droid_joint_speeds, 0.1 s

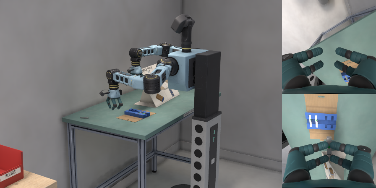R joints 98 -5 -88 84 -82 92 -95, 376 120 1058, 0 0 -100, 100 6 0, 1, tips 19 -8 108, 19 9 108, -19 9 108, -19 -8 108. L joints 107 117 -107 127 -97 93 -15, 284 462 979, 0 0 -100, 89 -45 0, 25, tips 19 21 109, 19 -21 108, -19 -21 109, -19 21 109. Torso joints 738. Base. Camera -1230 2236 1684, 58 -78 -25, -81 -59 -1

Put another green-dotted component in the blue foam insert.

[0.00, 0.02, 0.00, 0.03, 0.00, 0.00, 0.01, 1.00, 0.000, 0.000, 0.000, 0.000, 0.000, 0.000, 0.000, 0.000, 0.000, 0.000, 0.000, 0.000, 0.00, 0.00, 0.01, 0.02, 0.00, 0.01, 0.02, 0.77, 0.000, 0.000, 0.000, 0.000, 0.000, 0.000, 0.000, 0.000, 0.000, 0.000, 0.000, 0.000, 0.000, 0.018, 0.144, -0.15]
